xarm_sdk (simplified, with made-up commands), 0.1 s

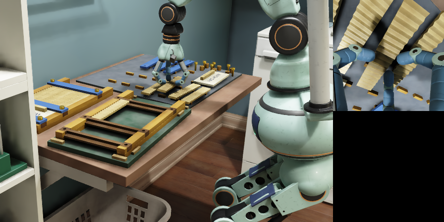R 348 -92 40, 0 0 -100, 96 -29 0, 36, tips 0 -32 133, 20 12 132, -20 12 132. Base. Camera 149 1415 550, 12 -92 -38, -99 -15 4
arm.set_servo_cartesian([347.5, -92.0, 40.1, 180.0, -0.1, 73.3])
arm.set_gripper_position(214)
arm.move_thumb(0.0, -31.7, 133.3)
arm.move_index(19.6, 11.9, 132.1)
arm.move_middle(-19.7, 11.9, 132.1)
base.move(0.0, 0.0, 0.0)

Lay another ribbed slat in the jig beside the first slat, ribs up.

arm.set_servo_cartesian([362.2, -53.3, 61.7, 179.5, 0.1, 73.3])
arm.set_gripper_position(191)
arm.move_thumb(0.0, -30.2, 132.6)
arm.move_index(18.9, 10.7, 131.4)
arm.move_middle(-18.5, 10.2, 131.4)
base.move(0.1, 0.0, 0.0)
